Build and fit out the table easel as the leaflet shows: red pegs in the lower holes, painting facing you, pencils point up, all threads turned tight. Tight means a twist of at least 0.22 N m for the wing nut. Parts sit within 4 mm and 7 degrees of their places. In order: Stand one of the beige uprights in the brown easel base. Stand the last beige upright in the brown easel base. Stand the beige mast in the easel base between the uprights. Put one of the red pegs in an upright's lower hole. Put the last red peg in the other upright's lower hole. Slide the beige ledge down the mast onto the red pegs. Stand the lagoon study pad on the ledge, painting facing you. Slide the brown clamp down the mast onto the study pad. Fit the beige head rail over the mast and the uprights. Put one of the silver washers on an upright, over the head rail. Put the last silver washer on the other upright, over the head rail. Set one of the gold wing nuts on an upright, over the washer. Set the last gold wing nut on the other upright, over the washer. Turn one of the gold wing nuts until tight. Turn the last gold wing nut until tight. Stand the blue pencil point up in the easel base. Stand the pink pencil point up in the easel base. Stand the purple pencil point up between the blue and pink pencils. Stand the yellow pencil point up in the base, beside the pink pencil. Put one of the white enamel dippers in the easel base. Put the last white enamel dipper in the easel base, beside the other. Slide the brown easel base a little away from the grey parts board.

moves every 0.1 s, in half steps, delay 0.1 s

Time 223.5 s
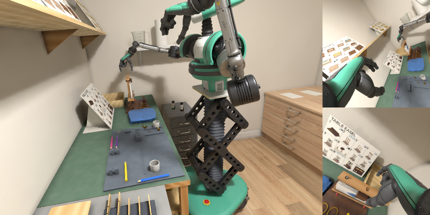C520 R422551643500600498401500488049t515502624i515588622m506544575r490540566l479539559e528523650 L511495440463587534563550441056t515489624i523417626m506418626r490460566l479461559e567544405

R515542369500510500500t501512483i501489487
R518548370498508501500i501490494
R522554372498508501500t500510492i500497499
R524554375498508501500t500507498i500498500
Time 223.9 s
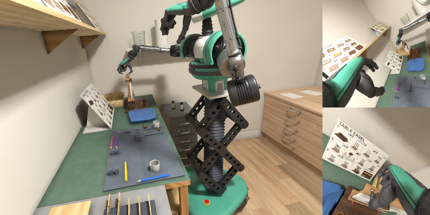C520 R426560618499600499400499495028t516515608i516573608m506544575r490540566l479539559e529524650 L511495440463587534563550441056t515489624i523417626m506418626r490460566l479461559e567544405

R530556376500508500500t500502500i501497499m500500499r500500499
R534554378500508500500t500499499i500497500r500499500
R536556378500508500500t500502499i500498500
R538556380500508500500t500502499i500498500
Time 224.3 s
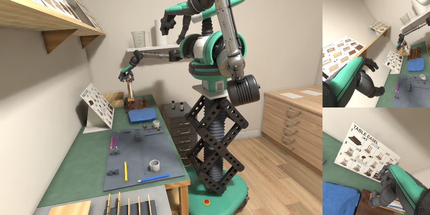C520 R432571593498600499400498501023t516519607i517571608m506544574r490540566l479539559e523537645 L511495440463587534563550441056t515489624i523417626m506418626r490460566l479461559e567544405

R542558382500506500500t501506499i501494498m501500498r500501498l500500498
R544558382500506500500t501502500i500501500m500500501r500501500l500499500
R548560384500508500500i500502500l500500501
R551560387500508500500r500500501e471568434
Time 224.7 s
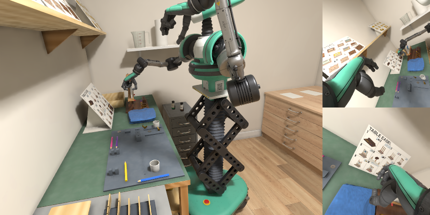C520 R440581572498600499400498505016t517524606i517567607m506544573r490540565l479539558e518548638 L511495440463587534563550441056t515489624i523417626m506418626r490460566l479461559e567544405

R555562389500508500500e476564431
R556564391501508502500e482562426
R560566393500508500500e489562421
R561570397500506500500
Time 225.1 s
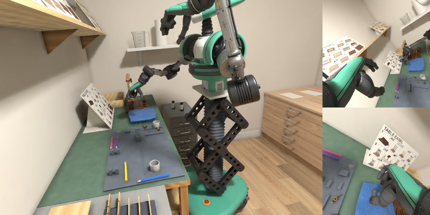C520 R452595547497600500401497512019t517523606i517570607m506544575r490540566l478539560e513564619 L511495440463587534563550441056t515489624i523417626m506418626r490460566l479461559e567544405

R563576403502506499500
R562580409501506502500
R559584421500506500500
R551588437500506500500
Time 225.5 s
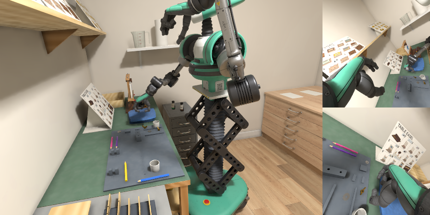C520 R463609530497600500401497516019t517523606i517570607m506544575r490540566l478539560e514573607 L511495440463587534563550441056t515489624i523417626m506418626r490460566l479461559e567544405

R536582458e518524464
R525574474e513514478
R512556489
R506540495
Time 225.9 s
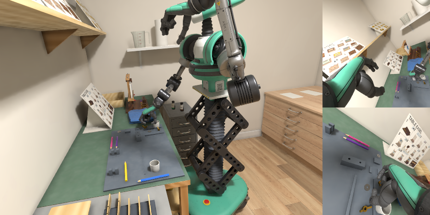C520 R471627520497600501402497518019t517523606i517570607m506544575r490540566l478539560e519579598 L511495440463587534563550441056t515489624i523417626m506418626r490460566l479461559e567544405

R502522499
hold
hold
hold
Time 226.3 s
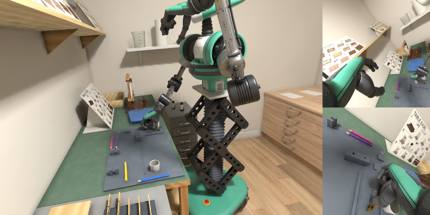C520 R472631519497600500402497518019t517523606i517570607m506544575r490540566l478539560e520580598 L511495440463587534563550441056t515489624i523417626m506418626r490460566l479461559e567544405

hold
R498500501
R497504500501502502500
R496508498
R498510497
R497510500
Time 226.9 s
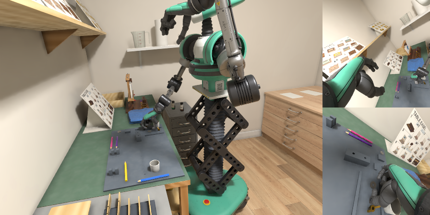C520 R471632519496600501402496519019t517523606i517570607m506544575r490540566l478539560e520580597 L511495440463587534563550441056t515489624i523417626m506418626r490460566l479461559e567544405

R498510501503500500500
R500510500
R500508500
R500508500
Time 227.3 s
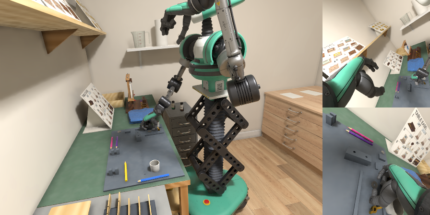C520 R471634519496600502402496519019t517523606i517570607m506544575r490540566l478539560e520580596 L511495440463587534563550441056t515489624i523417626m506418626r490460566l479461559e567544405

R500508500
R500508500
R500506500
R500506500
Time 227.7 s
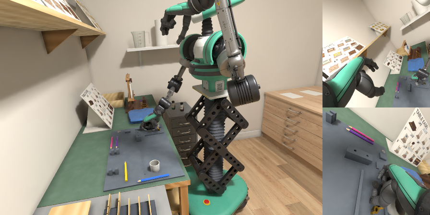C520 R471635519496600502402496519019t517523606i517570607m506544575r490540566l478539560e520580596 L511495440463587534563550441056t515489624i523417626m506418626r490460566l479461559e567544405

R500500500
hold
hold
hold
hold
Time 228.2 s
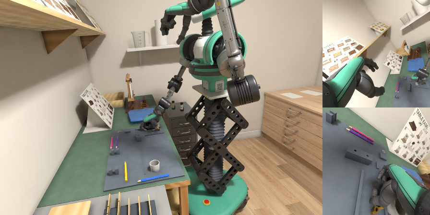C520 R471635519496600502402496519018t517524606i517570607m506544575r490540566l478539560e520580596 L511495440463587534563550441056t515489624i523417626m506418626r490460566l479461559e567544405

hold
R500500503t500505500i500495500
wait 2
Ri500495500
Ri501495500
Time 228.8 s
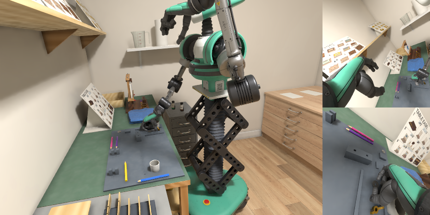C520 R471635519496600502402496519012t517528606i517566607m506544575r490540566l478539560e520580596 L511495440463587534563550441056t515489624i523417626m506418626r490460566l479461559e567544405

Rt501502500i501495500
Rt501503500i501495500
Rt501500500i500499500
Rt500502499i500497498m500500497r500500498l501500498
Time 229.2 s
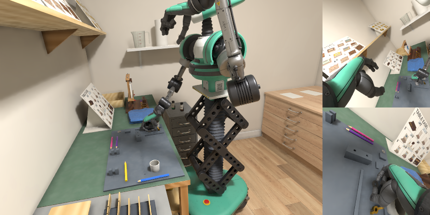C520 R471635519496600502402495519009t518529607i518562609m506544575r490540566l478539560e520580596 L511495440463587534563550441056t515489624i523417626m506418626r490460566l479461559e567544405

Rt500503498i500496497r500500497
Rt500504499i501495498m500500497r500500497l501500497
Rm500500497r500500497
R500496500m500500497r500500497l500500498
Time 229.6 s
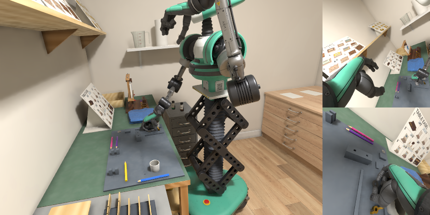C520 R471635519496600502402496519009t518530607i518563608m506544571r490540563l479539557e520580596 L511495440463587534563550441056t515489624i523417626m506418626r490460566l479461559e567544405

R500490500m500500497r500500497l500500498
R500480500t500504498m501500497r500500497l500500498
R500470500
R500464500m500500497r500501498l500501498
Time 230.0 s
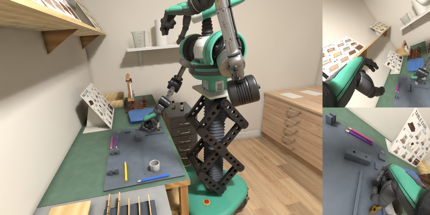C520 R471632519496600502402496519009t518529607i518563608m507544567r490540559l479539554e520580597 L511495440463587534563550441056t515489624i523417626m506418626r490460566l479461559e567544405

R500462500
R498466501
R498474501m500501499r500501499l500501499
R500482500
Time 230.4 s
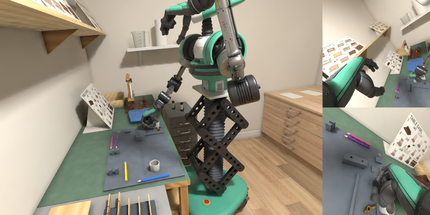C520 R471625519496600502402495519009t518529607i518563609m506544565r490541558l478541553e519579597 L511495440463587534563550441056t515489624i523417626m506418626r490460566l479461559e567544405

hold
hold
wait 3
R496486508500502500500
R489472518500506500500
